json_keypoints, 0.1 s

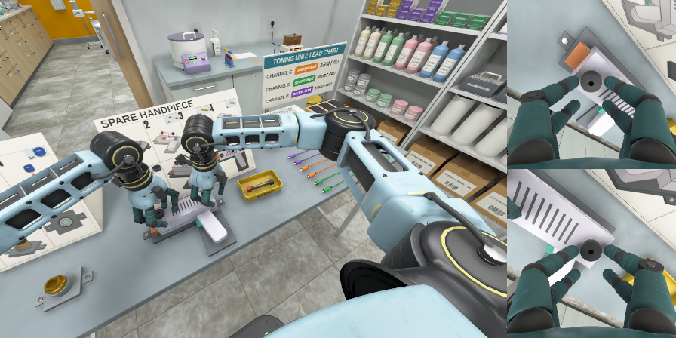R 478 -94 78, 4 4 -100, 59 -81 0, 31, tips 18 -24 131, 19 24 131, -19 24 131, -19 -23 131. L 480 41 80, -5 -5 -100, 67 -74 0, 30, tips 19 23 131, 19 -23 131, -19 -23 131, -19 23 131. Base. Camera 125 -40 535, 61 -34 -72, -49 -87 0
{"right": {"points": [472.8, -98.5, 197.8, 462.9, -73.6, 78.1, 493.1, -114.8, 78.0], "thumb": [18.4, -23.6, 131.1], "index": [18.6, 23.7, 130.9], "middle": [-18.6, 23.6, 130.9], "ring": [-18.6, -23.5, 130.8]}, "left": {"points": [485.4, 46.6, 200.2, 496.8, 22.3, 80.5, 462.8, 59.5, 80.4], "thumb": [18.7, 23.4, 130.9], "index": [18.6, -23.2, 131.0], "middle": [-18.6, -23.4, 131.0], "ring": [-18.6, 23.2, 131.4]}, "base": [0.0, 0.0, 0.000]}

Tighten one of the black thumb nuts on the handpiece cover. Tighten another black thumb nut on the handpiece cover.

{"right": {"points": [484.7, -112.4, 196.9, 463.1, -94.1, 77.5, 511.9, -108.7, 77.3], "thumb": [18.6, -23.8, 131.1], "index": [18.6, 23.6, 130.9], "middle": [-18.6, 23.4, 131.0], "ring": [-18.6, -23.0, 130.2]}, "left": {"points": [491.8, 46.7, 199.8, 514.4, 30.7, 80.3, 464.5, 40.0, 80.4], "index": [18.6, -23.8, 131.1], "middle": [-18.6, -23.2, 131.1], "ring": [-18.6, 22.8, 130.7]}, "base": [0.1, -0.1, 0.000]}
